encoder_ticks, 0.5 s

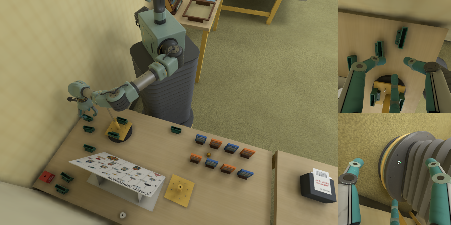R joints -20 37 -57 45 -55 32 37, -78 -314 407, -12 48 -87, 42 82 39, 142, tips 0 -82 147, 71 41 147, -71 41 147. L joints 84 21 -98 78 -125 87 -64, 597 101 858, 13 -3 -99, -12 -99 1, 46, tips 0 31 147, 27 -15 147, -27 -16 147. Torso joints 363. Base. Camera 388 877 1820, -23 -48 -85, -90 44 -1
1818,2465,1403,2562,1423,2408,2469,142,0,-82,147,71,41,147,-71,41,147,3008,2289,932,2930,631,3042,1323,46,0,31,147,27,-15,147,-27,-16,147,363,0,0,2048

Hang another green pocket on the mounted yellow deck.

1818,2465,1403,2563,1423,2407,2469,142,0,-82,147,71,41,147,-71,41,147,2998,2185,871,2780,687,2934,855,46,0,31,147,27,-15,147,-27,-16,147,363,0,0,2048
